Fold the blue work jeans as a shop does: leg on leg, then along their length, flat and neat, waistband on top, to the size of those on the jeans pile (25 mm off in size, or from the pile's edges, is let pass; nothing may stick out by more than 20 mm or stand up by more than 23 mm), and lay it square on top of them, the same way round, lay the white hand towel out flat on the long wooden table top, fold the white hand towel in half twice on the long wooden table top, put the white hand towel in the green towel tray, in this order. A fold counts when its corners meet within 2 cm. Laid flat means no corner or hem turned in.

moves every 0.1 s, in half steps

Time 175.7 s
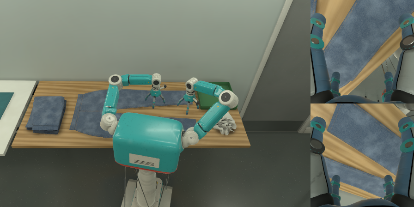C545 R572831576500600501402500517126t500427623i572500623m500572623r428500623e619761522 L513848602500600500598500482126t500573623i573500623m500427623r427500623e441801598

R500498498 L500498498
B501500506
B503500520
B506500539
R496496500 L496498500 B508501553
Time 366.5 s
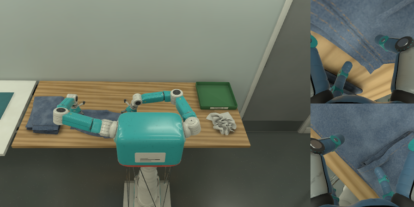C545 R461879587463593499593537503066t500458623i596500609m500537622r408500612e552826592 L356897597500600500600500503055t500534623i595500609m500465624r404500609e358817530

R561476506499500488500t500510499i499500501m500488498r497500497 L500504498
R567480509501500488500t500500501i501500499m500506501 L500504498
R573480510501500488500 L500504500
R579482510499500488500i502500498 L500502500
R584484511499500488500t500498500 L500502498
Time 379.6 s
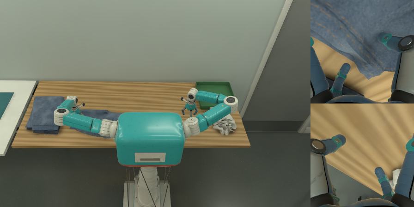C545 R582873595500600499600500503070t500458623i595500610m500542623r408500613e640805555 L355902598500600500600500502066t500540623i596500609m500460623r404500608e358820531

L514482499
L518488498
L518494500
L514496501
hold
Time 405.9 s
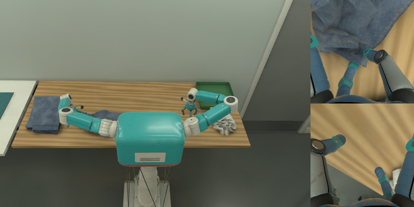C545 R582873595500600499600500503070t500458623i595500610m500542623r408500613e640805555 L358902592533591474571458443000t500506625i595500610m500492626r407500611e362829541

Lt500493498m500510499
Lt500482489i500500499m500527485r498500499
Lt500471477i498500502m500545464r501500501
Lt500464466i495500504m500552445r504500503
Lt500466468i495500504r505500504
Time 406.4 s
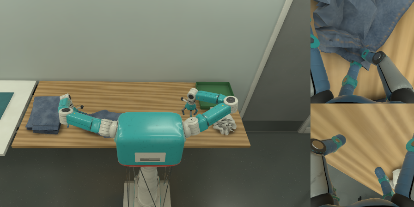C545 R582873595500600499600500503070t500458623i595500610m500542623r408500613e640805555 L358902592533591474571458443000t500503624i591500613m500495627r408500613e362829541

L502500500500500500500i494500504r505500504
Li495500504r505500504
Li495500503r506500504
Li495500503r504500502
Lr502500501
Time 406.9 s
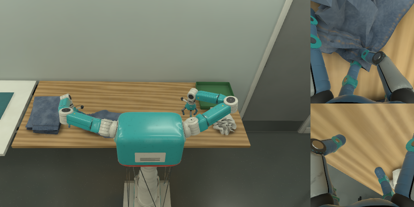C545 R582873595500600499600500503070t500458623i595500610m500542623r408500613e640805555 L358902592533591474571458444000t500502624i583500618m500495627r416500618e362829541

Li496500502r503500502
Li496500502r505500503
Lt500468470i496500502r504500502
Li496500502
Lr502500501
Lr503500501
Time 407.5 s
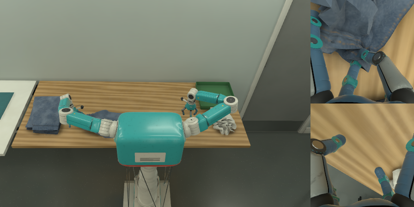C545 R582873595500600499600500503070t500458623i595500610m500542623r408500613e640805555 L358902592533591474571458444000t500501623i577500621m500494628r421500621e362829541

Li498500501
L500490500500498500500
L502482498502498502500r502500501
L506470497504496504500
L510458495505492506500
L512444497507490507500
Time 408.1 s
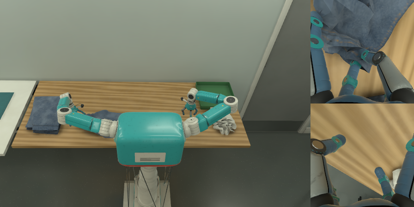C545 R582873595500600499600500503070t500458623i595500610m500542623r408500613e640805555 L359896591532592477574461445000t500501623i576500622m500494628r424500622e360825537

L516432496507488509500
L521428494507486509500
L525430493507486509500
L527434493505488508500
L532434497505488506500
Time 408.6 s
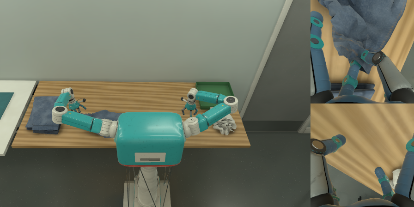C545 R582873595500600499600500503070t500458623i595500610m500542623r408500613e640805555 L365879590526596486583471452000t500501623i576500622m500494628r425500622e358812528

L538434494503486506500
L542434494503486506500
L546438493503488506500
L550440495503488506500
L552440493502486504500
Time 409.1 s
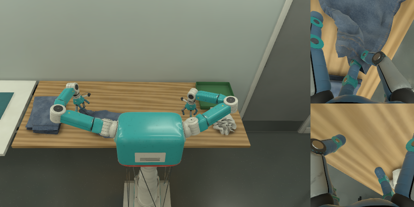C545 R582873595500600499600500503070t500458623i595500610m500542623r408500613e640805555 L377863589522597492590477462000t500501623i576500622m500493628r425500622e358803522

L552440493502486504500
L554444494503488506500
L554448496503488506500
L554452496503488506500
L556454494503488506500
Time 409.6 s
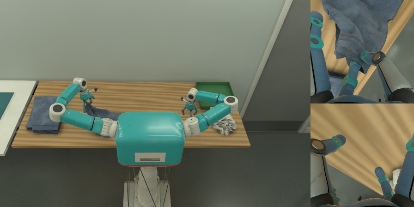C545 R582873595500600499600500503070t500458623i595500610m500542623r408500613e640805555 L391849588517598497595483473000t500500623i576500622m500493628r425500622e359799521

L558454496501488506500
L558456496501488506500
L560458498501488506500
L562458498499488508500e507502544
L564460497499486508500
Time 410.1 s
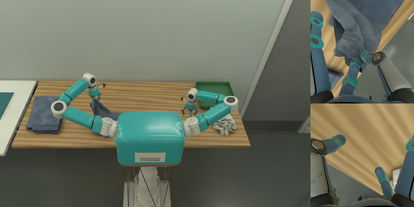C545 R582873595500600499600500503070t500458623i595500610m500542623r408500613e640805555 L406838587511599499598489484000t500500623i576500622m500493628r425500622e360800530

L566460497501488506500
L566462497501488506500
L568464497499488506500
L568466499499488506500
L566470499501488506500
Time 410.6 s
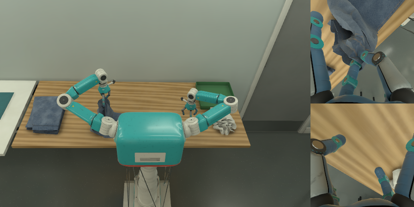C545 R582873595500600500600500503070t500458623i595500610m500542623r408500613e640805555 L422830587505600499600495494000t500500622i576500622m500493628r425500622e367799547

L558474498501490506500e533474547
L548480497501492506500e532464533
L538484496500494504500e524470522
L526488497500496502500e518480514
L514492499e511486507
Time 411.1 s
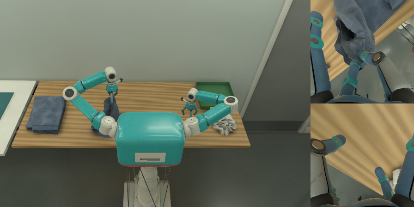C545 R582873595500600499600500503070t500458623i595500610m500542623r408500613e640805555 L436825586500600500600500502000t500500622i576500622m500493628r425500622e374793556

L506494499t500470472
Lm500553444
hold
hold
hold
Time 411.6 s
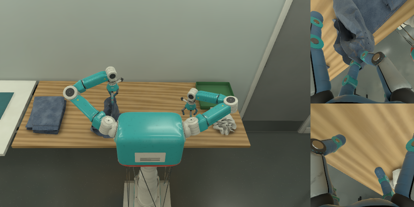C545 R582873595500600499600500503070t500458623i595500610m500542623r408500613e640805555 L437824587500600500600500502000t500500622i576500622m500493628r425500622e375792556

hold
hold
hold
hold
hold
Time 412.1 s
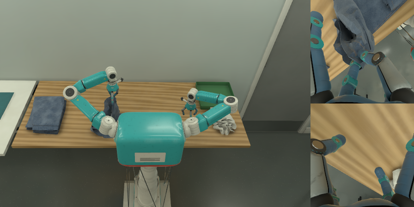C545 R582873595500600499600500503070t500458623i595500610m500542623r408500613e640805555 L437824587500600500600500502000t500500622i576500622m500493628r425500622e375792556

hold
hold
Lt500470471
hold
hold
hold
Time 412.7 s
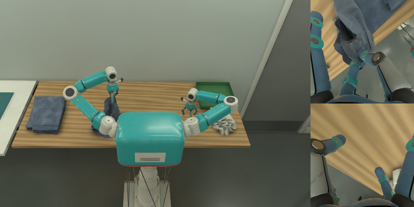C545 R582873595500600499600500503070t500458623i595500610m500542623r408500613e640805555 L437824587500600500600500502000t500500623i576500622m500493628r425500622e375792556

hold
hold
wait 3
R502498500 L510498497
R504498500 L520500498500500502500
R506498501 L534504500500500504500
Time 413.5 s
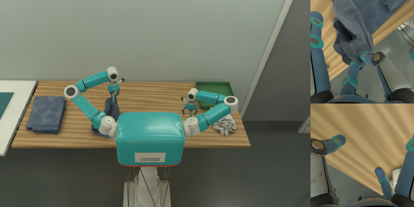C545 R582873595500600499600500503070t500458623i595500610m500542623r408500613e640805555 L439825587499600500600501503000t500500623i576500622m500493628r425500622e376792558

R508498503502500500500 L546508501500500504500
R508498503 L558514500501500506500
R510496503 L566518499501498506500
R513496505 L570522501499500506500
R511498505 L570524501499500506500
